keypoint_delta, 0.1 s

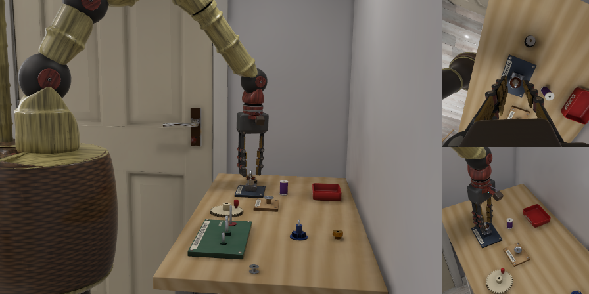R 96 376 1656, -2 100 -1, 96 2 26, 39. Base. Camera 453, 0 18 98, 100 0 0

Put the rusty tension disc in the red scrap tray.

R507510501494498500485502498 B500500500
